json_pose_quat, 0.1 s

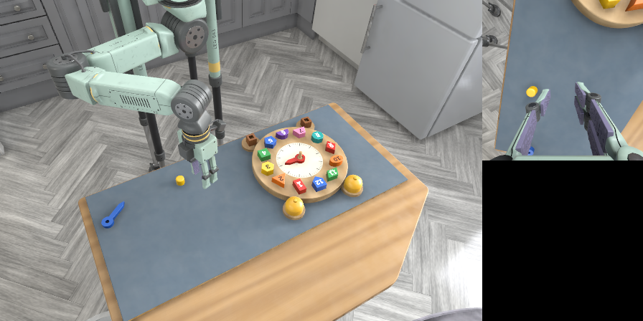R 628 -135 97, 0 1 -100, 95 31 0, 43. Base. Camera 1205 -324 838, -58 31 -75, 47 88 0
{"arm": {"position": [0.628, -0.135, 0.097], "rotation": [0.003, -0.588, -0.809, -0.004], "gripper": 0.043}, "base": [0.000, 0.000, 0.000]}

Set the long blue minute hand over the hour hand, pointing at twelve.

{"arm": {"position": [0.620, -0.201, 0.097], "rotation": [0.003, -0.552, -0.834, -0.004]}}
